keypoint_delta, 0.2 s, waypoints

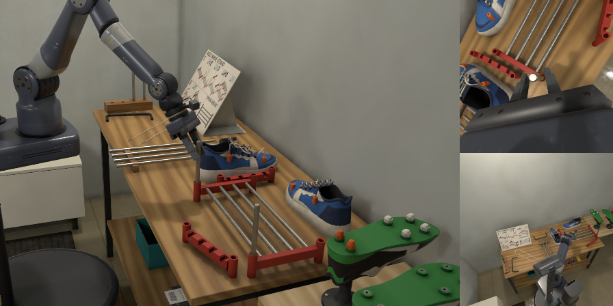R -62 605 1394, 50 84 -21, -39 0 -92, 34. Base. Camera 765, 2 39 92, 100 -5 0

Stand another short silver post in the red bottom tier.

R481474513502499510498499495 B500500500
